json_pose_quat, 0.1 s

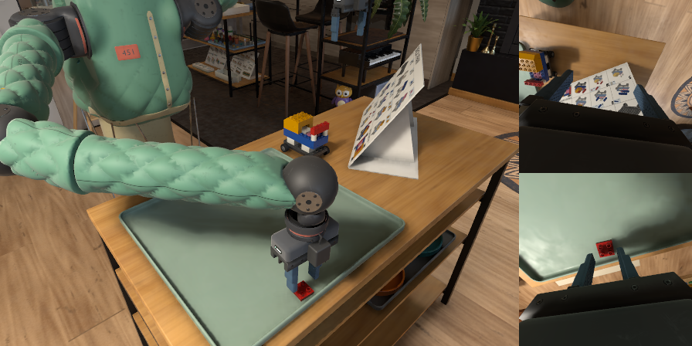R 951 -27 47, 0 0 -100, 2 100 0, 40. L 438 600 300, 0 0 -100, 0 100 0, 110. Base. Camera 1260 -322 558, -69 46 -55, 57 82 -3
{"right": {"position": [0.951, -0.027, 0.047], "rotation": [0.000, -0.010, -1.000, -0.001], "gripper": 0.040}, "left": {"position": [0.438, 0.600, 0.300], "rotation": [0.001, 0.000, -1.000, 0.001], "gripper": 0.110}, "base": [0.000, 0.000, 0.000]}

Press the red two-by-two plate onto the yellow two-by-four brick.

{"right": {"position": [0.951, -0.027, 0.029], "rotation": [0.001, -0.013, -1.000, -0.001]}, "left": {"rotation": [0.002, 0.000, -1.000, 0.001]}}
